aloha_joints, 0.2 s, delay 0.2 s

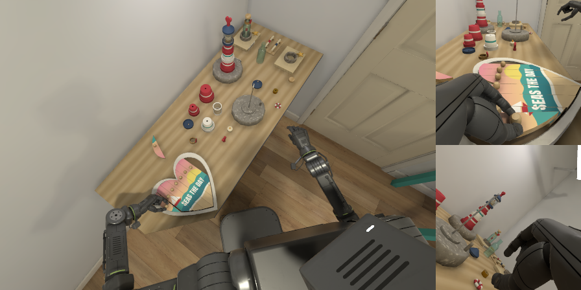R joints -14 19 -8 119 -10 -22 20, 500 -199 961, 71 2 -71, 70 17 70, 16, tips 13 20 104, 13 59 105, 6 37 62, -8 34 55, -18 33 50. L joints -33 61 14 83 124 -70 -48, 298 416 894, -30 -59 -75, -89 45 0, 5, tips 13 -26 105, 13 -50 106, 6 -37 56, -8 -35 50, -18 -34 45. Torso joints 820. Base. Camera 200 170 1792, 35 -4 -94, -20 -98 -3
[-0.569, 1.065, 0.243, 1.457, 2.157, -1.221, -0.846, 0.06, 0.013, -0.026, 0.105, 0.013, -0.050, 0.106, 0.006, -0.037, 0.056, -0.008, -0.035, 0.050, -0.018, -0.034, 0.045, -0.243, 0.329, -0.144, 2.077, -0.172, -0.383, 0.342, 0.20, 0.013, 0.020, 0.104, 0.013, 0.059, 0.105, 0.006, 0.037, 0.062, -0.008, 0.034, 0.055, -0.018, 0.033, 0.050, 0.820, 0.000, 0.000, 0.000]

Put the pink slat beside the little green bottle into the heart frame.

[-0.509, 1.035, 0.190, 1.393, 2.138, -1.220, -0.883, 0.00, 0.013, -0.032, 0.104, 0.014, -0.044, 0.104, 0.006, -0.037, 0.057, -0.008, -0.035, 0.051, -0.017, -0.034, 0.045, -0.242, 0.329, -0.144, 2.077, -0.172, -0.383, 0.342, 0.20, 0.013, 0.019, 0.104, 0.013, 0.059, 0.105, 0.006, 0.037, 0.063, -0.008, 0.034, 0.055, -0.018, 0.033, 0.051, 0.820, 0.000, 0.000, 0.000]
